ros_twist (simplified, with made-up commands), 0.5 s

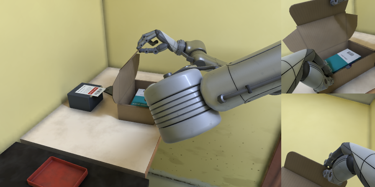R 662 -179 262, 85 34 -40, 42 3 91, 0, tips 18 46 133, 27 60 136, 7 58 135, -11 46 60. L 564 -80 71, 10 -34 -93, -99 3 -11, 0, tips 17 -43 134, 23 -57 135, 7 -56 135, -11 -47 60. Base. Camera 378 637 544, 29 -82 -50, -94 -33 -1

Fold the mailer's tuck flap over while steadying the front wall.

right_twist: {linear: {x: -0.016, y: -0.001, z: -0.058}, angular: {x: 0.03, y: -0.30, z: 0.00}}
right_gripper: {position: 0.000}
right_thumb: {thumb_x: 0.000, thumb_y: 0.000, thumb_z: 0.000}
right_index: {index_x: 0.000, index_y: 0.000, index_z: 0.000}
right_middle: {middle_x: 0.000, middle_y: 0.000, middle_z: 0.000}
right_ring: {ring_x: 0.000, ring_y: 0.000, ring_z: 0.000}
left_twist: {linear: {x: 0.001, y: 0.001, z: 0.000}, angular: {x: 0.00, y: 0.00, z: 0.00}}
left_gripper: {position: 0.000}
left_thumb: {thumb_x: -0.003, thumb_y: 0.000, thumb_z: 0.000}
left_index: {index_x: 0.000, index_y: 0.000, index_z: 0.000}
left_middle: {middle_x: 0.000, middle_y: 0.000, middle_z: 0.000}
left_ring: {ring_x: 0.000, ring_y: 0.000, ring_z: 0.000}
cmd_vel: {linear: {x: 0.000, y: 0.000}, angular: {z: 0.000}}
